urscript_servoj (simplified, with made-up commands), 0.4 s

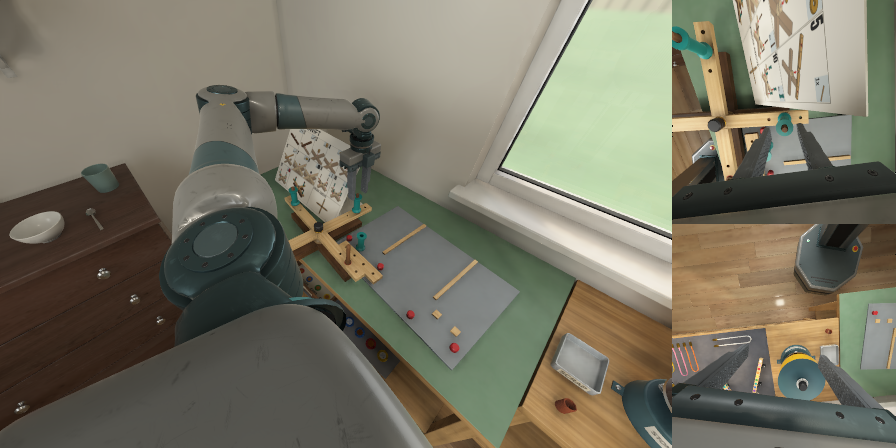R joints 112 48 -96 97 -74 99 -131, 603 -302 391, 0 0 -100, 0 100 0, 128. L joints 96 86 -105 98 89 -81 -66, 472 629 166, 1 0 -100, 98 20 1, 48. Torso joints 724. Base. Head 62 45. Camera 93 73 691, 33 62 -71, 88 -47 0
right: servoj([1.9536, 0.8356, -1.6723, 1.6918, -1.2946, 1.7202, -2.2778])
right: rq_move(0)
left: servoj([1.6827, 1.4955, -1.8331, 1.7057, 1.5525, -1.4100, -1.1539])
left: rq_move(160)
set_torso([0.724])
set_base([0.000, 0.000, 0.0000])
set_head([1.0814, 0.7906])

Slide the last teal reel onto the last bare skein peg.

right: servoj([1.9534, 0.8350, -1.6723, 1.6907, -1.2948, 1.7201, -2.2782])
left: servoj([1.6552, 1.5260, -1.8078, 1.9515, 1.5108, -1.4236, -0.9355])
set_base([0.000, 0.000, -0.0003])
